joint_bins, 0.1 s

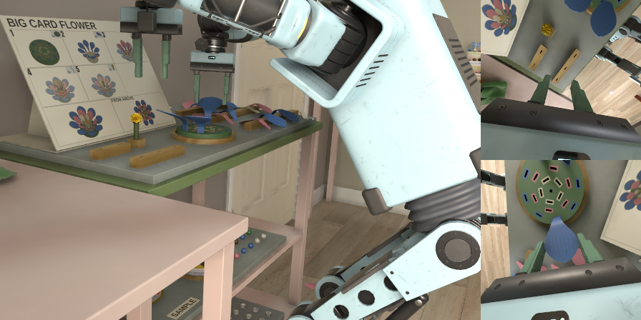R joints 125 24 -90 102 99 -84 -36, 474 -41 898, -6 13 -99, 92 39 0, 62. L joints 152 63 -103 122 -70 95 -10, 414 290 991, 0 0 -100, -93 -38 1, 40. Torso joints 344. Base. Camera -219 1121 1085, 44 -86 -25, -88 -47 5

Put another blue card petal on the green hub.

127 128 128 128 127 129 128 138 128 128 128 128 128 128 128 93 128 128 128 128
